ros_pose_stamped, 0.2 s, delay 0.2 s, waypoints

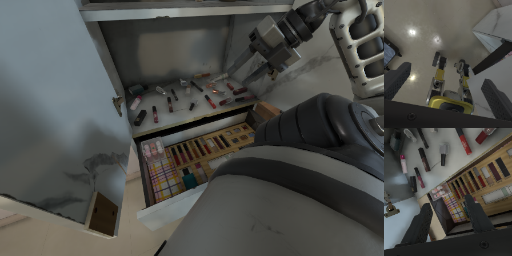R 224 -424 1153, 57 19 -80, -59 -59 -56, 51. L 385 165 1270, 0 -2 -100, 9 -100 2, 110. Base. Head -50 45. Camera 92 -62 1314, 45 -54 -71, -77 -64 0
right_pose: {position: {x: 0.2237, y: -0.4236, z: 1.1529}, orientation: {x: -0.861, y: 0.398, z: -0.228, w: 0.218}}
right_gripper: {position: 0.0506}
left_pose: {position: {x: 0.3850, y: 0.1653, z: 1.2701}, orientation: {x: 0.999, y: 0.043, z: -0.001, w: 0.010}}
left_gripper: {position: 0.1100}
base: {forward: 0.0000, left: 0.0000, turn_left: 0.000}
head: {pan: -0.874, tilt: 0.785}

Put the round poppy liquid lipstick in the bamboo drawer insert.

right_pose: {position: {x: 0.2654, y: -0.4481, z: 1.1090}, orientation: {x: -0.898, y: 0.363, z: -0.211, w: 0.130}}
right_gripper: {position: 0.0301}
left_pose: {position: {x: 0.3853, y: 0.1654, z: 1.2704}, orientation: {x: 0.999, y: 0.041, z: 0.001, w: 0.005}}
base: {forward: -0.0002, left: -0.0001, turn_left: 0.000}
head: {pan: -0.872, tilt: 0.785}
